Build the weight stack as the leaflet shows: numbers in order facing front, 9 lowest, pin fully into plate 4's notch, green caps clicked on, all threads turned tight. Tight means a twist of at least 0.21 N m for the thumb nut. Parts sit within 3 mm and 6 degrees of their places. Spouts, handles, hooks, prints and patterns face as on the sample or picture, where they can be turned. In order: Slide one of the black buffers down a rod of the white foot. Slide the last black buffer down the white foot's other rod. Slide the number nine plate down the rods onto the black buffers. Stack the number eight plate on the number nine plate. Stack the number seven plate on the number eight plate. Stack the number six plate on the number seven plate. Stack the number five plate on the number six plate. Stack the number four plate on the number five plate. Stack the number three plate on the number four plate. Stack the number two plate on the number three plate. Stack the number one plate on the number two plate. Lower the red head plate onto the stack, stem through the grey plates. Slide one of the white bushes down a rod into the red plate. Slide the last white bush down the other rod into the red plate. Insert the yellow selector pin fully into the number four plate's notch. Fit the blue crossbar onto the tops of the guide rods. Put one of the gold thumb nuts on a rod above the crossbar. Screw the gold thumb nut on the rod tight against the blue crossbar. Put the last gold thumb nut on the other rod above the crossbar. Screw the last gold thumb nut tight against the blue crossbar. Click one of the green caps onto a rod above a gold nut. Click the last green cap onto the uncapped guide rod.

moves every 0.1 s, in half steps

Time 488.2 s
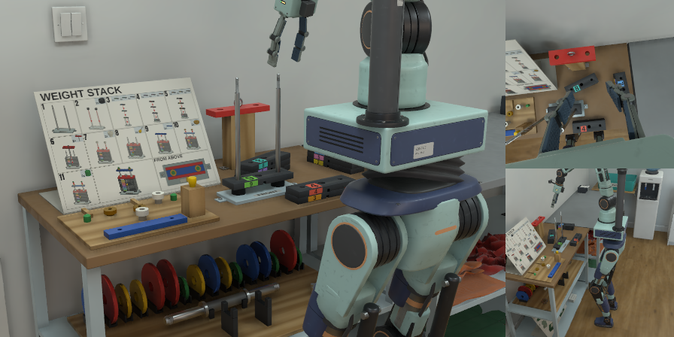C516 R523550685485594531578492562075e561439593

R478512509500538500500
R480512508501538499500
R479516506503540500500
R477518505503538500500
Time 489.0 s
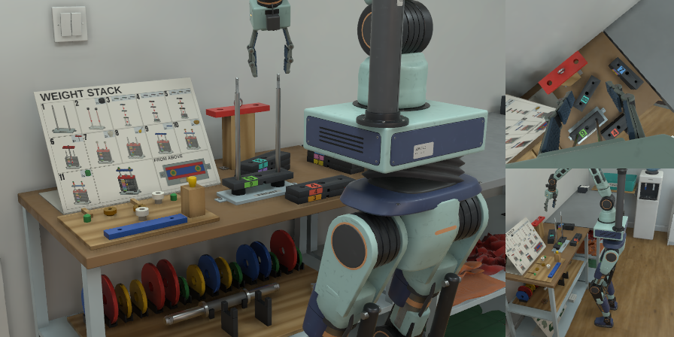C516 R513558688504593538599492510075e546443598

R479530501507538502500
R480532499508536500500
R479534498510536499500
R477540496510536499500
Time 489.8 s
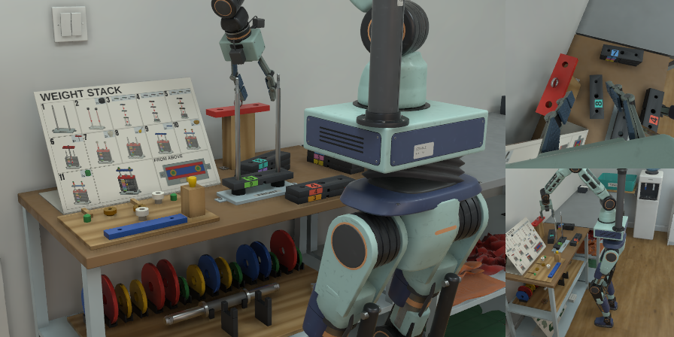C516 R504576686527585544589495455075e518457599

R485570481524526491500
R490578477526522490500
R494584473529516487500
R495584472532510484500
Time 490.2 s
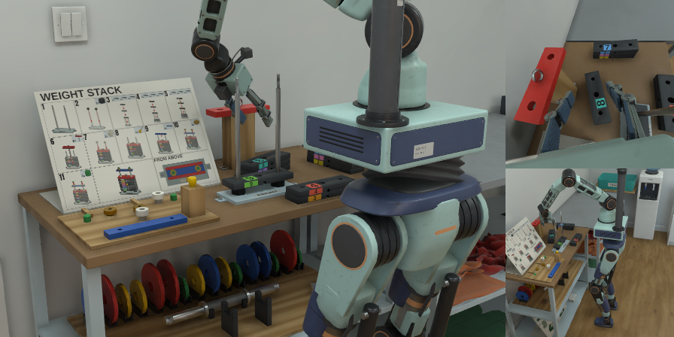C516 R502593681542573554580498440075e496476590

R498566474526502487500
R502546482519498491500
R505524490510498496500
R500512494
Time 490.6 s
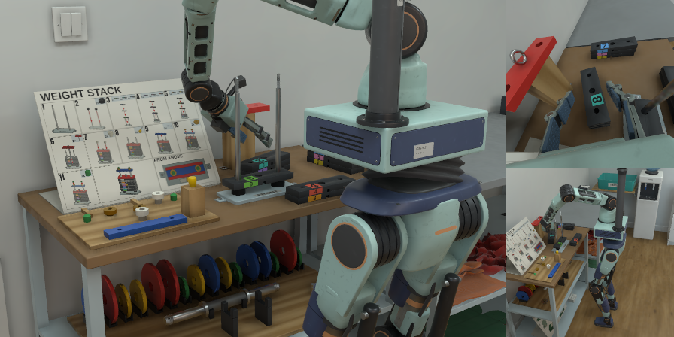C516 R501603677548561563579501439075e485494579

R500504497500500500500
R500502500
hold
hold
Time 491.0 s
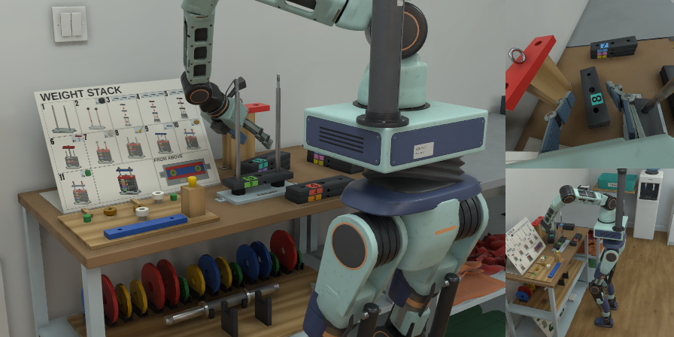C516 R501604677548561564579501439075e485494579

hold
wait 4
R508518509
R516538520501498499500
R522546526
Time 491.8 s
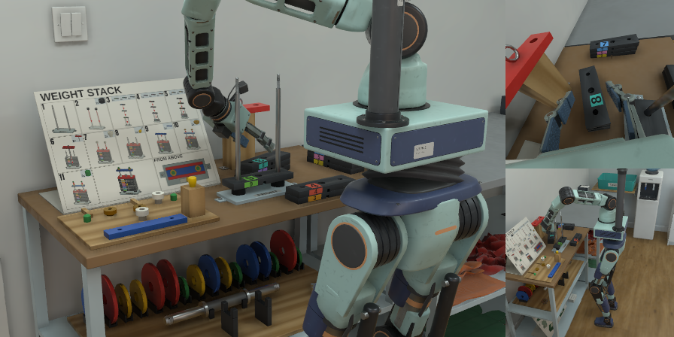C516 R503608679548560564580501440075e483498580

R520544525
R515536519
R509526513
R505514506
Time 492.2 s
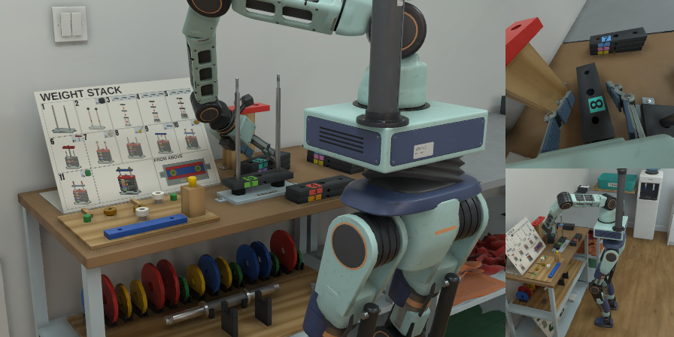C516 R506616683548560564580501440075e482506584

hold
hold
hold
R500500500500500500460
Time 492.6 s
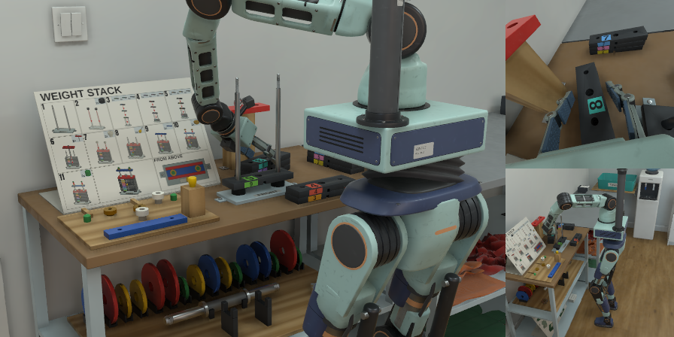C516 R507617684547560564580501440075e482507584

R500500500500500500460
R500500500500500500460
R500500500500500500460
R500500500500500500490
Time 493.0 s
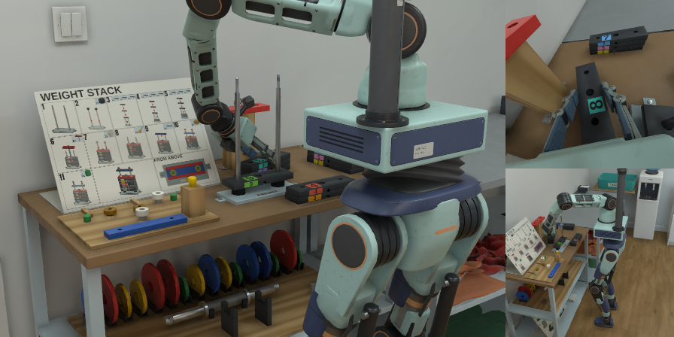C516 R507617684547560564580501440054e482507584

R500500500500500500490
R499486499500502500490
R495460494500504500500
R492426488500508500500
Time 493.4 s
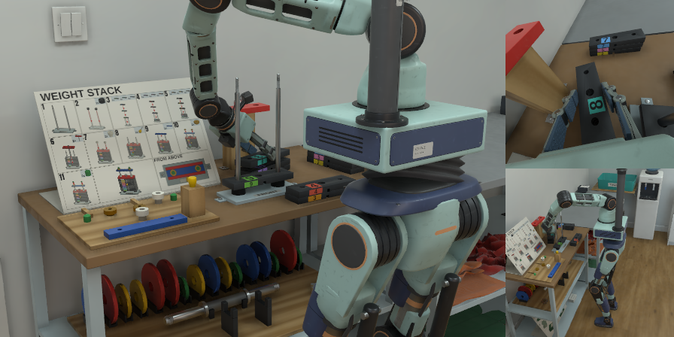C516 R506612683548561563579501438054e482503584

R485398478499512499500
R480390472499514499500
R481390471500514500500
R486390470501512499500e535426484
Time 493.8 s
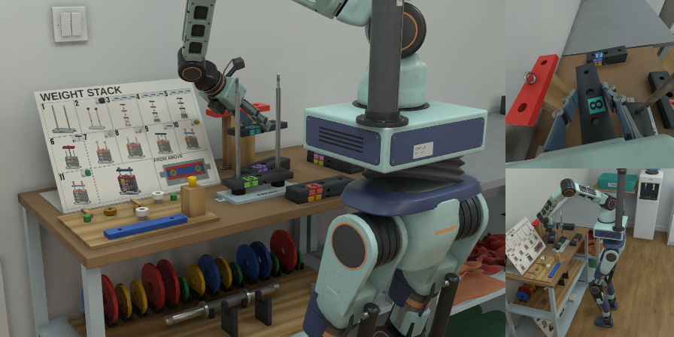C516 R502590677554562556572500431054e489485582

R487392468501510499500e536432483
R488392467501510499500e538438479
R491392464501510499500e539442475
R496392460503508497500e541442470
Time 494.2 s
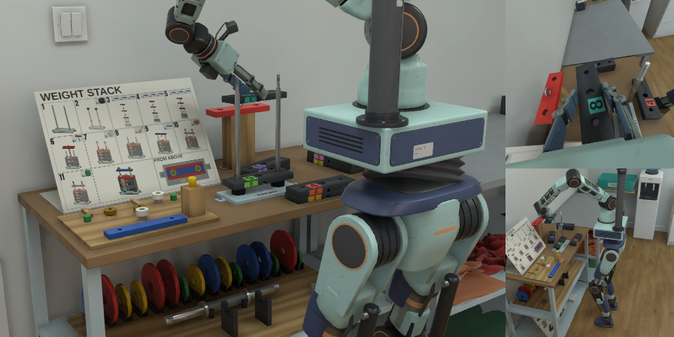C516 R500567669558562552567500426054e498470578

R499396455503506497500
R503402445503506497500
R508412435504506499500
R516428423506506497500
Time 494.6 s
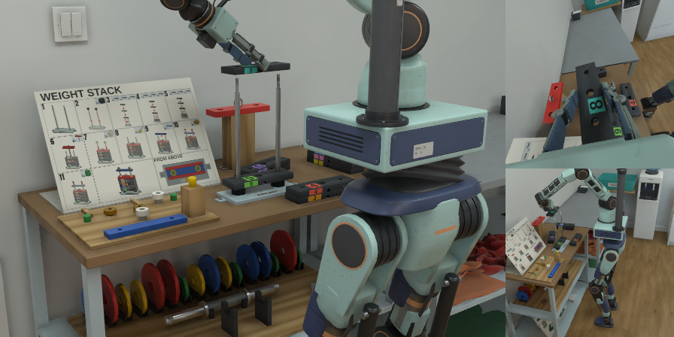C516 R502548657561561551564501423054e509458570

R522448409504506496500
R526472399503508497500
R528490398501512499500
R523500410500512500500
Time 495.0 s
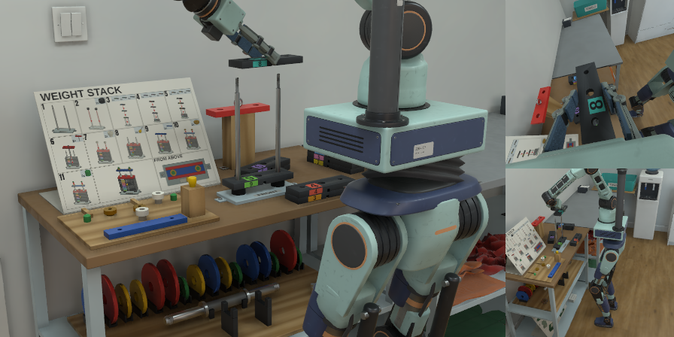C516 R507544635564561547558502419054e519450561

R515502431499508499500
R510502455499506499500
R504500477
R502498490501502499500
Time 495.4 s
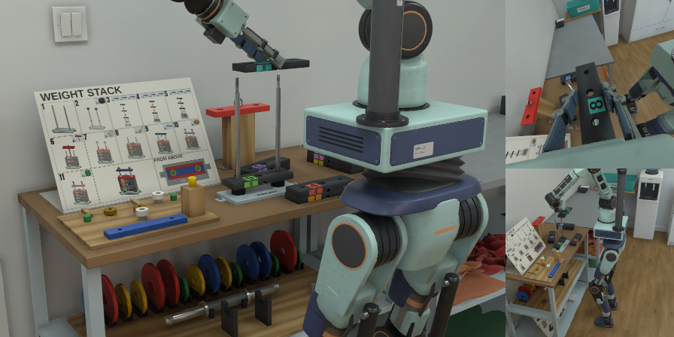C516 R509545627565561545556501417054e522448558

hold
hold
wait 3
R489498521
R479502545
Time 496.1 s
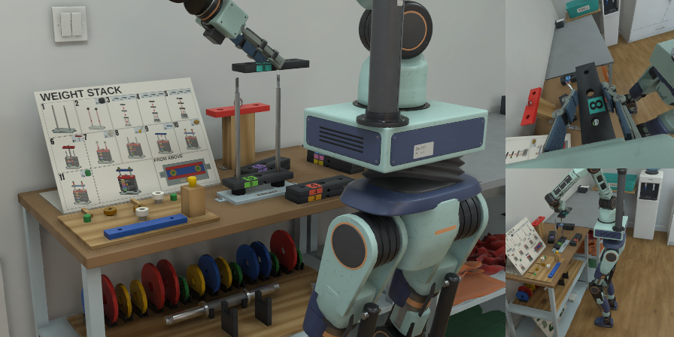C516 R509545628566561545555501417054e521449558

R471506563
R468510568
R476526550
R485544528
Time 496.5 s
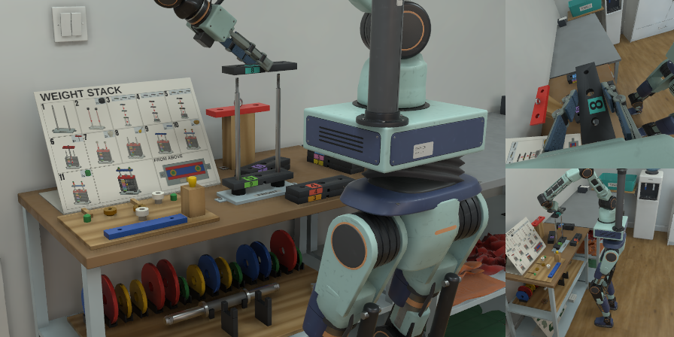C516 R503549642566561544555501416054e511456563

R494550511
R499544501
R500534497
R500522497
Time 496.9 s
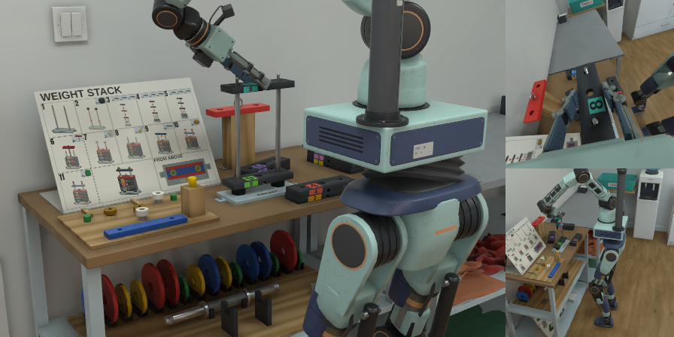C516 R502560644566560545556501417055e504462564

R500510497
hold
hold
hold
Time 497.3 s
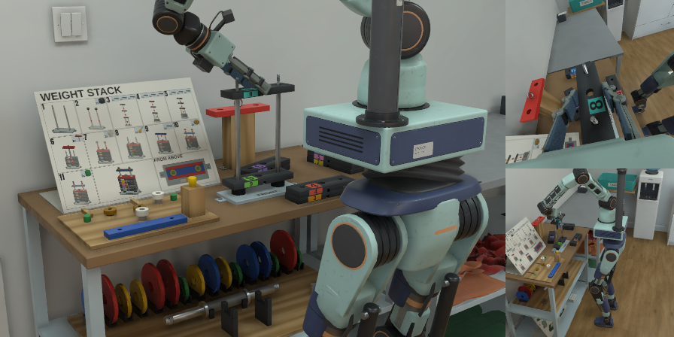C516 R502562643566561545556501417054e503463564

hold
hold
R500492500
hold
hold
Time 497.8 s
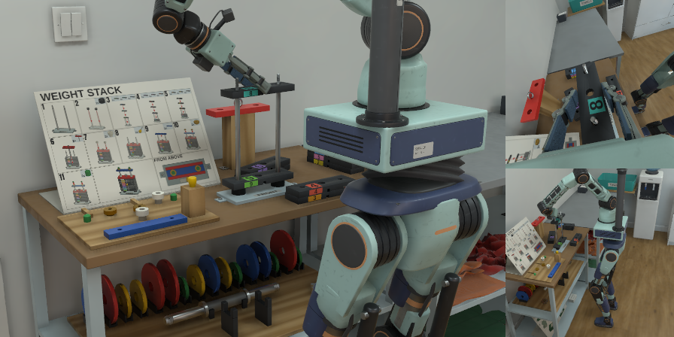C516 R502561643566561545555501417054e504463564

hold
R501518499
R501546499
R500574500
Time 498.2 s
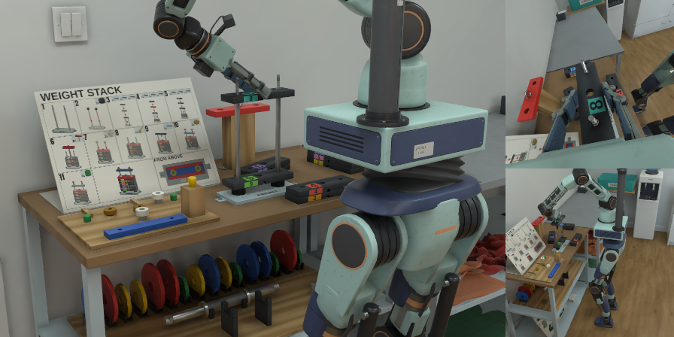C516 R502566643566561545555501417055e501465565

R500588500
R500592500
R499596499
R499596499
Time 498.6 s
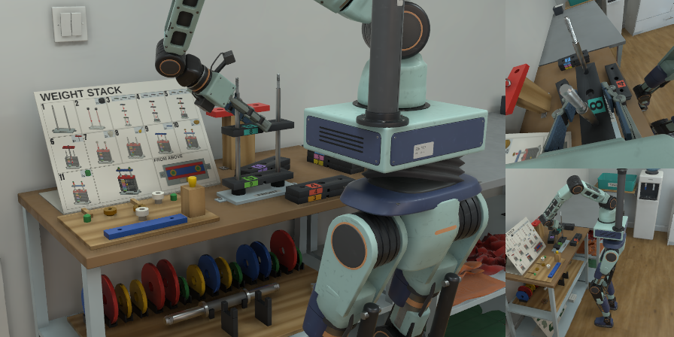C516 R502588644566560545555501417055e491479566

R499592499
R499590499
R500582500
R499558499
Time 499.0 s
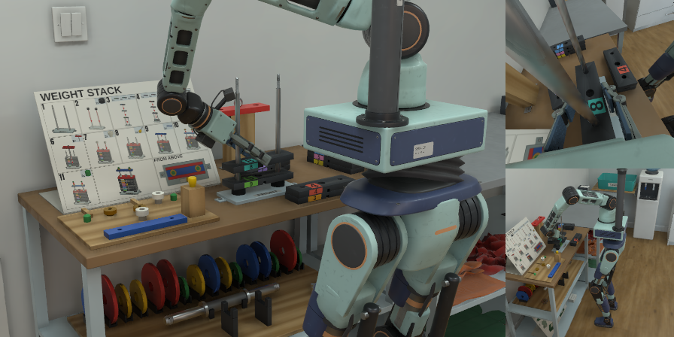C516 R502608644566560545555501417055e483495569

R499534499
R499512499
hold
hold
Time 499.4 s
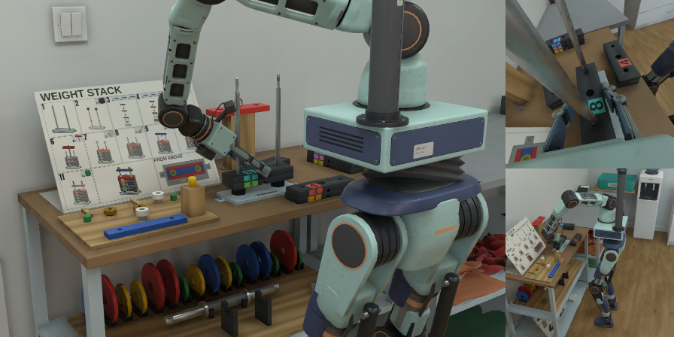C516 R502614644566561545556501417054e482499569

R500500500500500500520
hold
hold
hold
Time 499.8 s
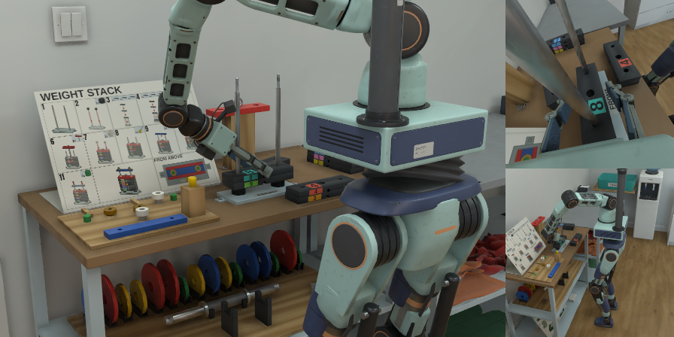C516 R502613644566561545556501417075e482499569

hold
R501500499
R496486496497498500500
R488460490497492500500
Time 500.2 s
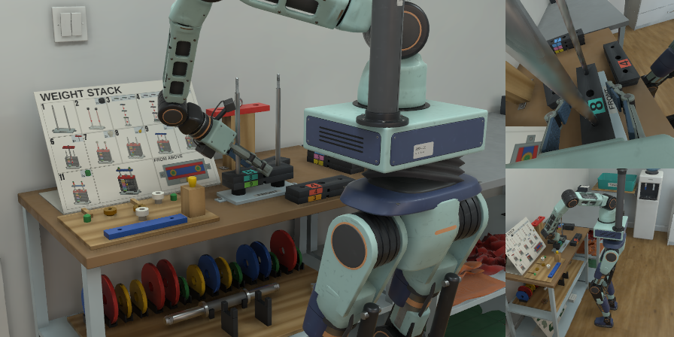C516 R501611643565561545557500418075e482498569

R481432485496484501500
R481408485491474503500e544402470
R481396491489468502500e562386475
R482392495487466504500
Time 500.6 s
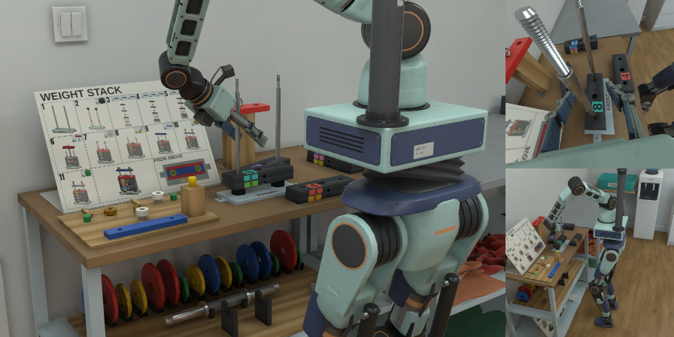C516 R497591640553566553573497431075e492478563

R483396499487466504500
R488400508486466502500
R491410517486468502500
R493418525484468504500
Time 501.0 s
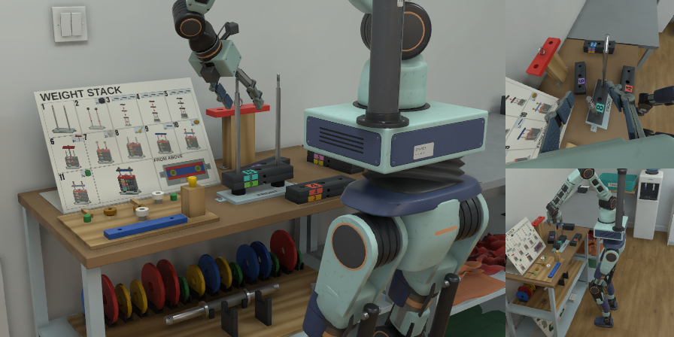C516 R494569643536574557588493453075e511456562

R497426535481466504500
R504438545483468502500
R509452557483468502500
R515466566482466501500
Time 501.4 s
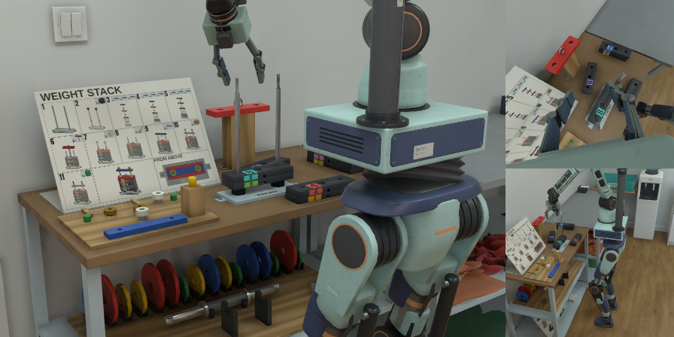C516 R495557653520582553597490478075e530444571

R524484576483466502500
R534500586484466501500
R544514588489464500500
R551528590493464501500
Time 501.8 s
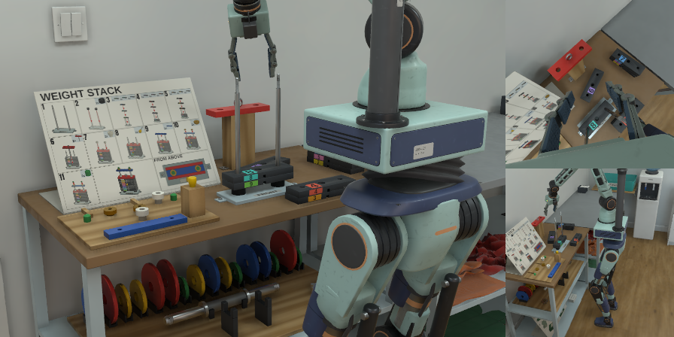C516 R504558672507588548599489505075e538442581

R558540583497466500500
R564550574501468501500
R567552563506470503500
R565550549507472504500
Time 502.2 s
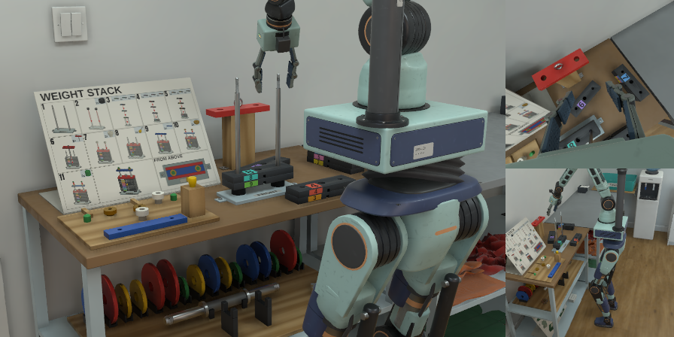C516 R518568688495587549596490527075e542444594

R564550539510474505500
R572554537512476508500
R579560533514476509500
R585560524514476512500
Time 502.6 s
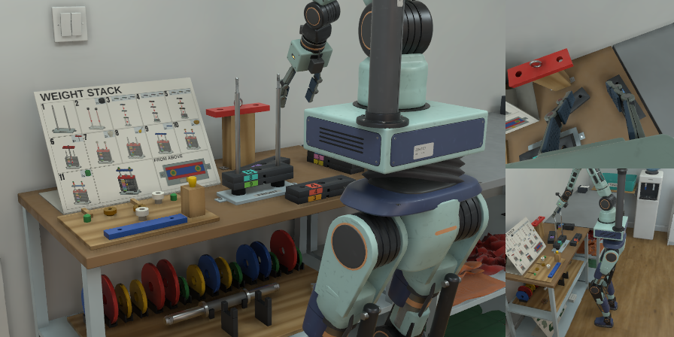C516 R534580695481582555589491544075e553447610

R588564519516476515500e568542587
R592562510518478516500
R589562505516482518500
R592560502515486519500
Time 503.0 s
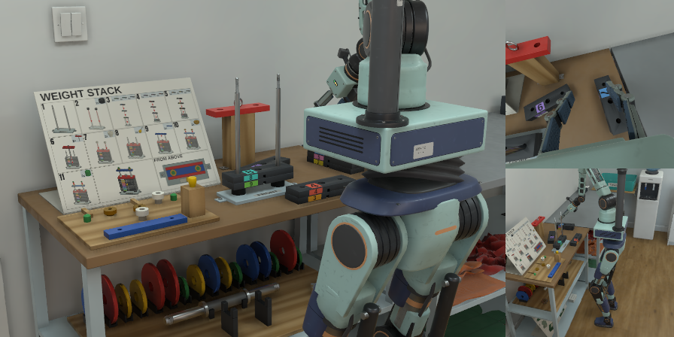C516 R554594697462571560582496557075e569459629

R592558499515486519500
R574544494512490516500
R551530493508494512500
R528518495505496506500
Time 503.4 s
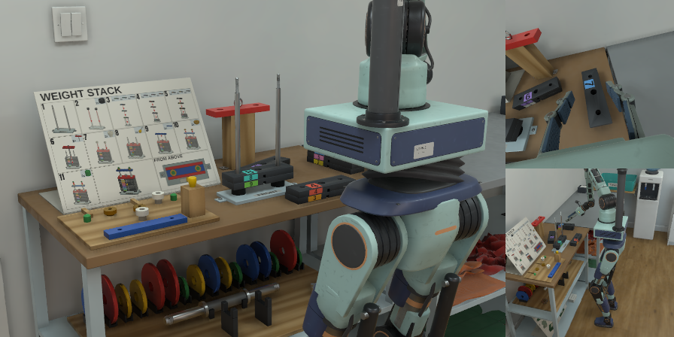C516 R569603696451561562578500563075e586474640

R513510499503500503500
R503502500
R501500501500500500500
hold
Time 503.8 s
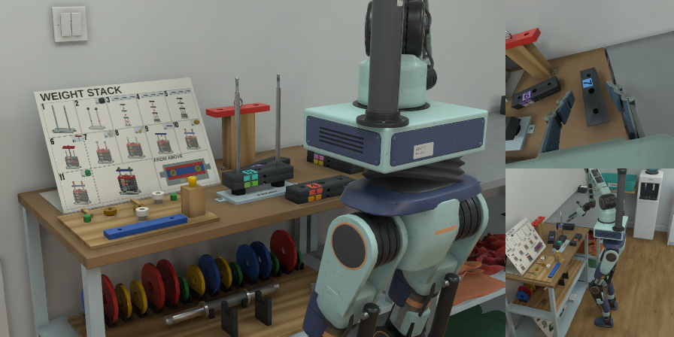C516 R569604696450560562578500563075e588476641

hold
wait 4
R500502500
hold
hold
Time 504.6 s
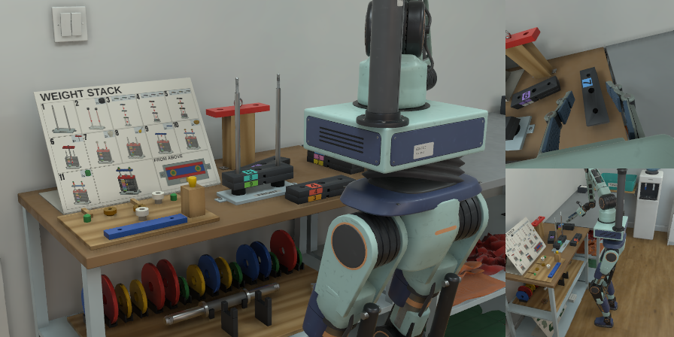C516 R569604696450561562578500563075e588476641

hold
R490518510
R482538519
R479548525
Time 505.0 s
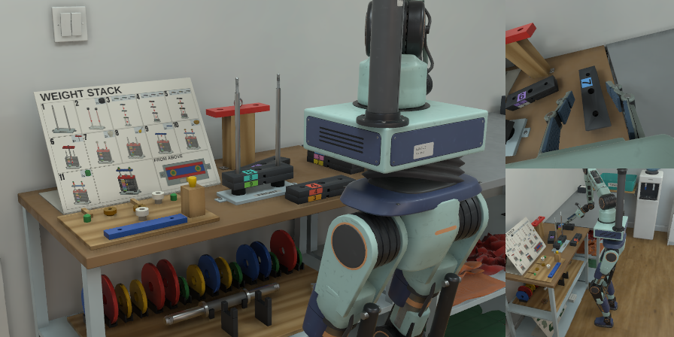C516 R567610699450560562578500563075e588480643

R481546523
R484536518
R490526512
R497514506
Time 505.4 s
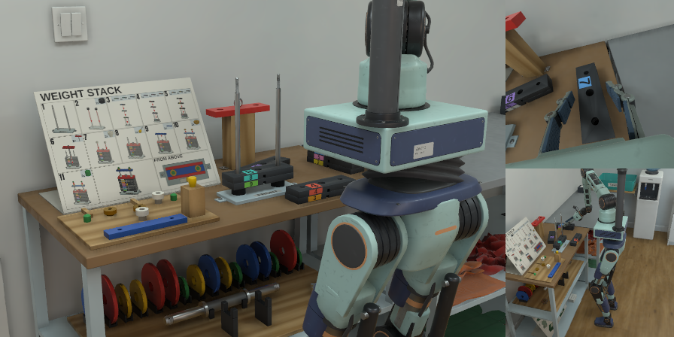C516 R564617703450560562578500563075e587488648

R499504501
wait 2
R500500500500500500460
R500500500500500500460
R500500500500500500460
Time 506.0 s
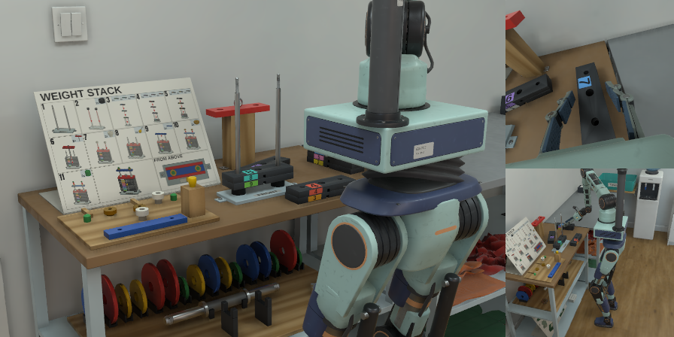C516 R564617703450560562578500563068e587488648

R500500500500500500460
R501500499500500500460
R501500499500500500490
R499496499500498500490
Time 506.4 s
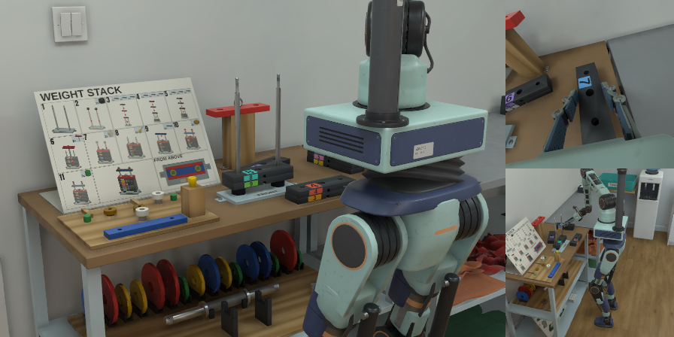C516 R564617703450560562578500563054e587488648

R490476493500492500490
R479452487500484500500
R462428483504474502500
R453418473503466503500
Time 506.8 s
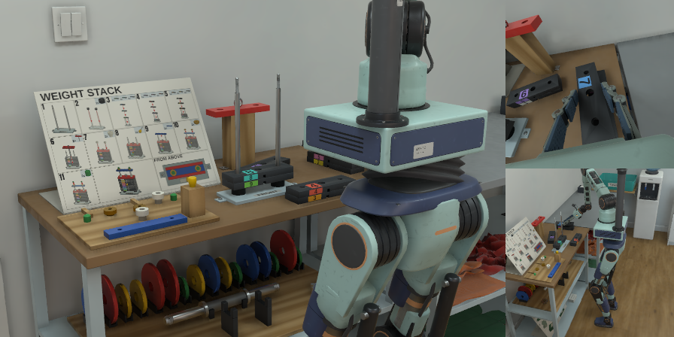C516 R560609700443561555570500572054e585481645

R446420468503462503500
R445424467503462503500
R442430467503462503500
R439428467503462503500
